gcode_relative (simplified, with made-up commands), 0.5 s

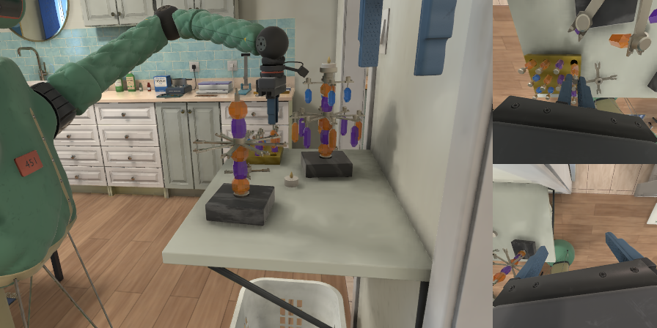R 731 -447 326, 0 0 -100, 0 -100 0, 110. L 718 213 134, 0 0 -100, -46 -89 0, 12. Base. Camera 552 -799 345, 8 94 -32, 99 -9 -4

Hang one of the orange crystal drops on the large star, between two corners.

T1 G91 G1 X0.3 Y-0.8 Z-0.5
T2 G91 G1 X1.2 Y-89.2 Z42.8 A0.1 B0.1 C-0.9 S9.6
